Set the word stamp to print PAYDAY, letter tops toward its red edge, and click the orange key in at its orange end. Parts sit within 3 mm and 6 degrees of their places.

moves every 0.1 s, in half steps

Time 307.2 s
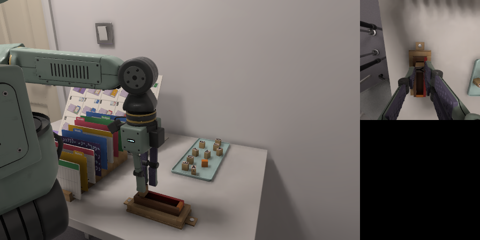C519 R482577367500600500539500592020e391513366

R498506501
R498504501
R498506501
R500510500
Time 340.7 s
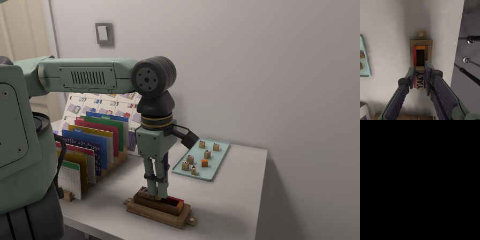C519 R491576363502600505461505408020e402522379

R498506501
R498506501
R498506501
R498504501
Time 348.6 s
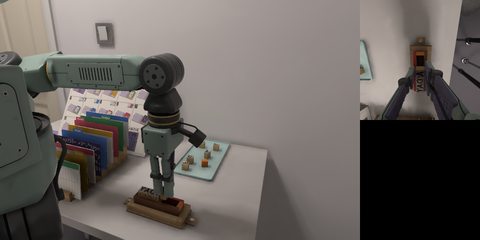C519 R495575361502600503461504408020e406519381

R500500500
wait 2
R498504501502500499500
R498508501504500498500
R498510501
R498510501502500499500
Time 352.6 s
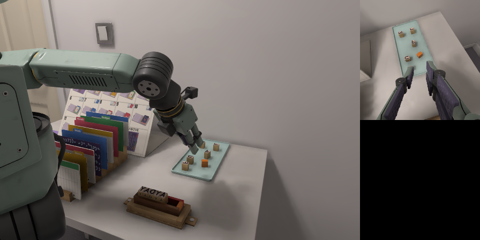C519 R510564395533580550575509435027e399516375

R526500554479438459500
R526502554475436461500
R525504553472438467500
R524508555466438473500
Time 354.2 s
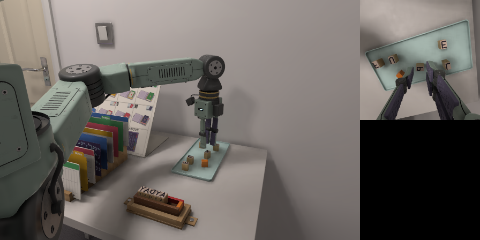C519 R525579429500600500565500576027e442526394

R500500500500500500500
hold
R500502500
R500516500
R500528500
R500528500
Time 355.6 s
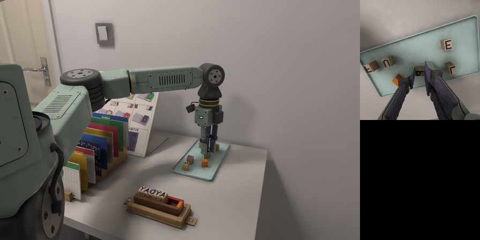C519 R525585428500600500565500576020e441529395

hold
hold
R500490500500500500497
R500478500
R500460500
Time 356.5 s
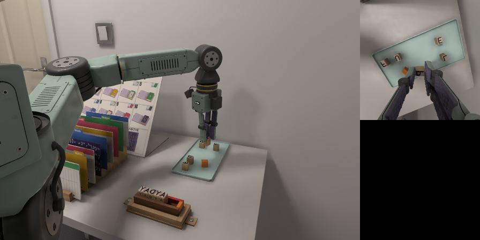C519 R523570424506599511574488566020e436522392

R482468453538554487500
R481476449542558490500
R479478446545562495500
R481482445546560499500
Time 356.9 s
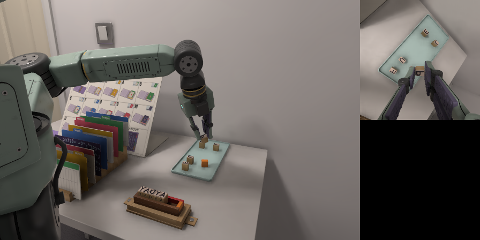C519 R519565413523590537593469520020e417520386

R481486445547558503500
R479488441543562514500
R479488441539562523500
R479492441531562529500
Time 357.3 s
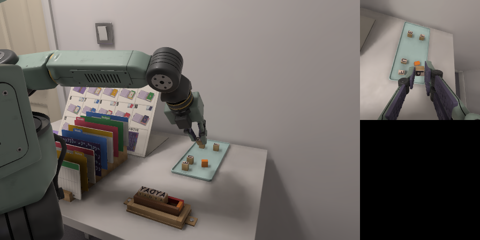C519 R515562402533580550594478473020e405518379

R476494440525564536500
R476494440522562538500
R478496439520562539500
R476498440515564542500
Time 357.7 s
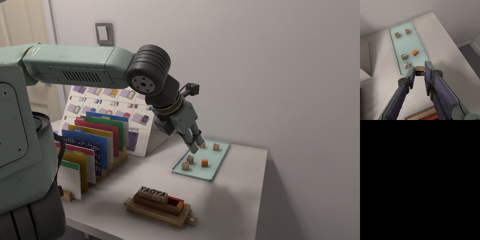C519 R509561387535580548567515427020e399514374

R476500440505562545500e495494496
R474502437491560548500e513496507
R477504438478556549500e531494520
R477508438473558548500
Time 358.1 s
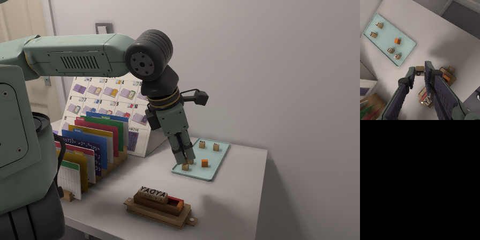C519 R503561373522593528520524405020e401513374

R475514439473558543500
R477524442476560537500
R481532449480562531500
R487542466484550522500
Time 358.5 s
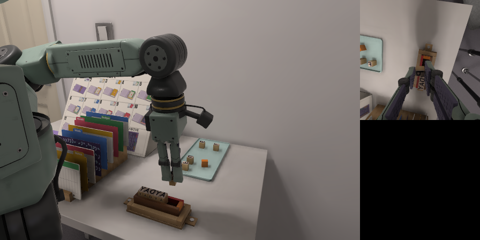C519 R499567361505600507471508405020e408516381

R493546481490534512500
R496536493496516505500
R499522498
R500512500
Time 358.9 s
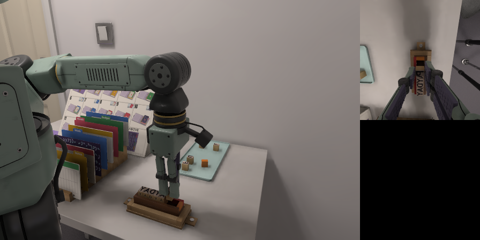C519 R498574360502600504461504408020e411521384

R500504500500500500500
hold
hold
R500502500
R498506501
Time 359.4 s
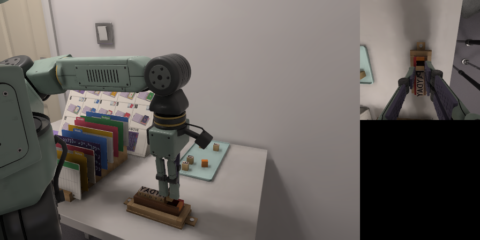C519 R498575360502600504461504408020e411522384

R498510501
R498510501
R498506501
R498504501
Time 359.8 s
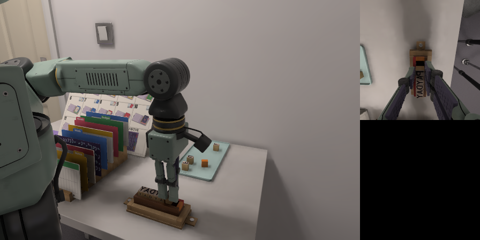C519 R497577360502600504461504408020e410523384

R498506501
R496506502
R496504502
R498506501
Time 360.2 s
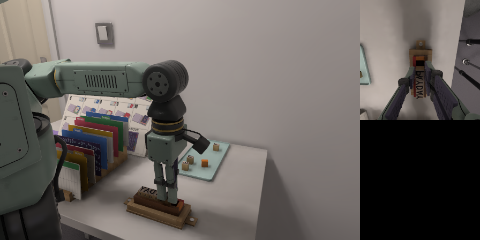C519 R497578360502600504461504408020e409523384

R500508500
R500508500
R500508500
hold
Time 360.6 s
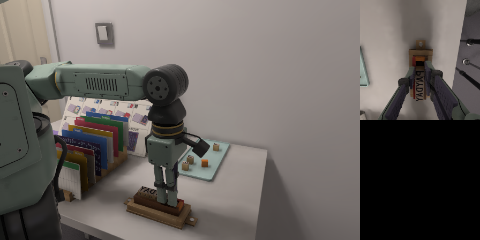C519 R497580360502600504461504408020e409524384

hold
hold
R500500500500500500507
hold
hold
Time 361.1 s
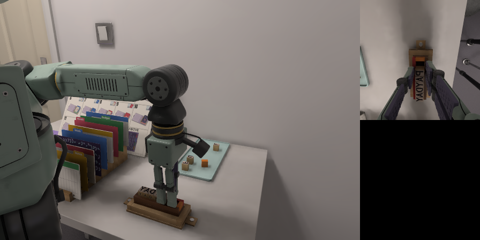C519 R497580360502600504461504408027e409524384

hold
hold
hold
R500490500
R500476500
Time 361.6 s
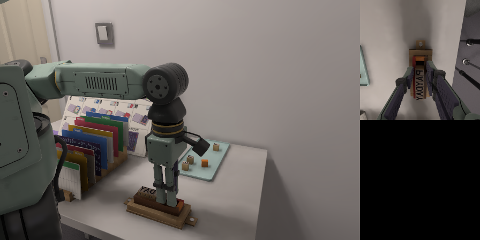C519 R497578360502600504461504408027e409524384

R503458505
R507448514500502500500
R516456532507508496500
R526468550515516490500
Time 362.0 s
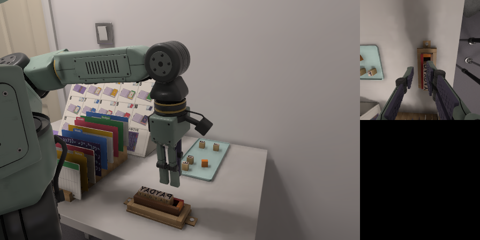C519 R499568366504600507457509410027e410520383

R529482561528526484500
R532492567539534480500
R534498566544540480500
R532500567545542486500
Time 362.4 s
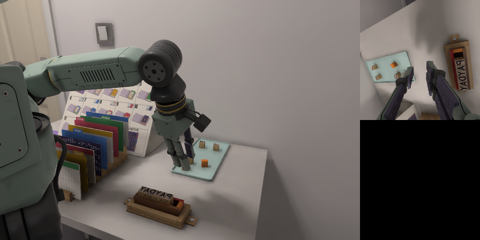C519 R506567380523592530439538431027e407525383

R531504565542544494500
R531506565536546504500
R531508565522546516500
R530510563506546529500
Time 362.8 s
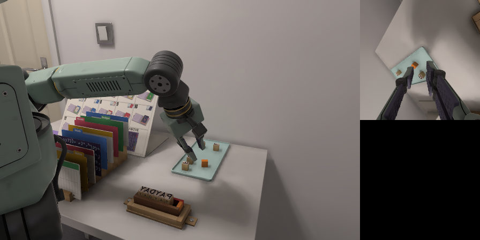C519 R513568392530586540420546461027e406529384

R528514560490542537500
R527516558477540539500e575496533
R527520558468540539500
R526526554465536533500
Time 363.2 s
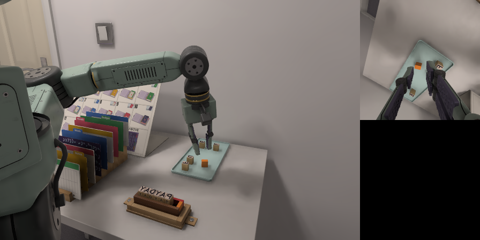C519 R519572407511598515402512488027e422528390

R521532545471530526500
R514536531478522518500
R507534519488512511500
R501524506
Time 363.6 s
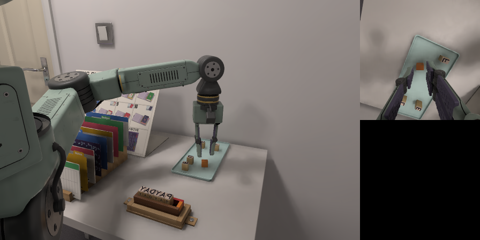C519 R522578413500600499400500500027e435531394

R500512500
hold
hold
hold
R500516500
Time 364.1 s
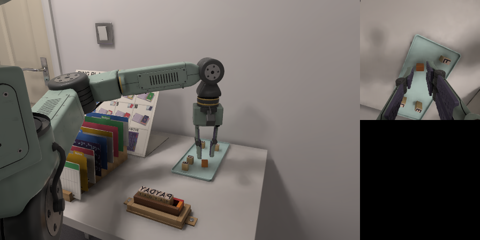C519 R522580413500600500400500500027e435532394

R500530500
R500530500
R500520500
R500510500
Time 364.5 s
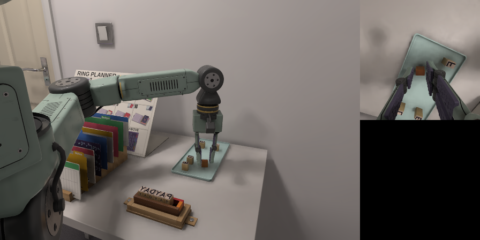C519 R522586413500600500400500500027e434534395

R500504500
hold
R500500500500500500473
hold
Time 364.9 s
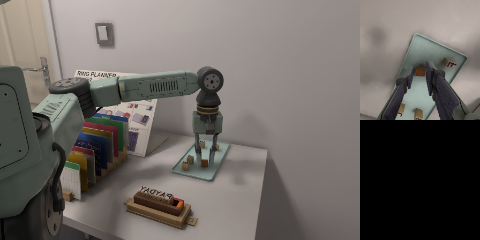C519 R522586413500600500400500500026e434535395

hold
hold
hold
hold
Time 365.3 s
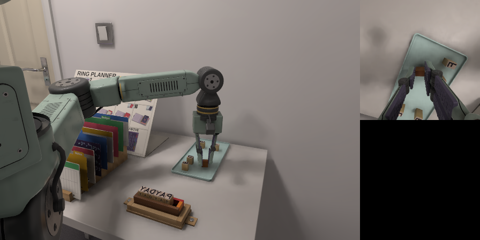C519 R522586413500600500400500500019e434535395

hold
hold
R500488500
R500474500
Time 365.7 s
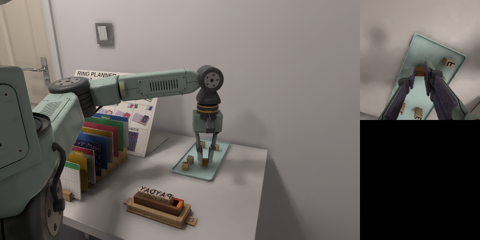C519 R522584413500600500400500500019e434534395

R499454498
R497438495502498499500
R491438478510492493500
R484442461520484485500
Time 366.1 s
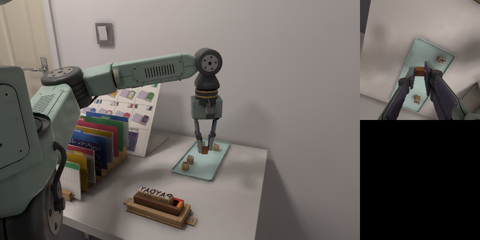C519 R521572409504600506400504496019e432528393

R480454447526474476500
R479466441531468468500
R476474436530462462500e415492465
R475478434525460460500e425500467
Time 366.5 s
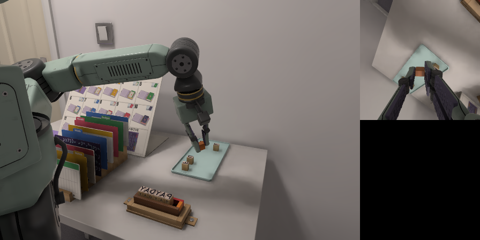C519 R516564396523592532409532475019e415523386

R474482432514458461500e438506471
R473486431502456465500
R473492431484456477500
R472496429469456489500
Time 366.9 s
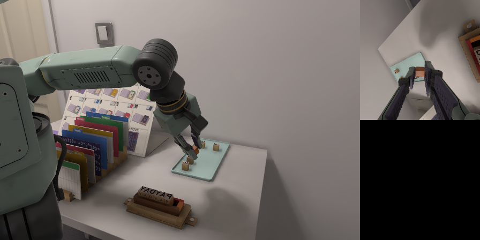C519 R510562380531587539431548446019e405523381

R471500427459456503500
R471504427454460515500
R471512427453460522500
R474522432458462524500
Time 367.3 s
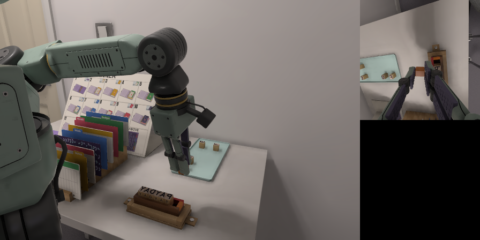C519 R503564365512598516450520416019e409517382

R482536451470470520500
R488546468480478515500
R494540485490488507500
R498528496
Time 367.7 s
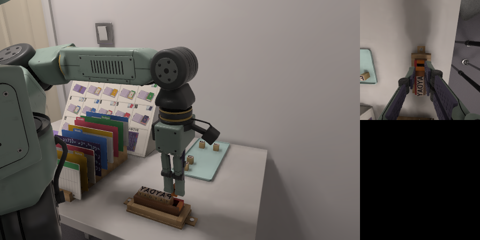C519 R501572359502600505461505408019e414515383

R500514500
hold
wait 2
R500502500
R498506501
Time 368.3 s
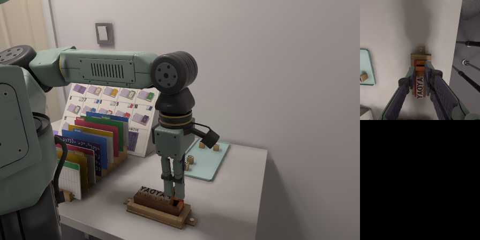C519 R501574359502600505461505408019e414516383

R498508501
R498508501
R498508501
R498510501
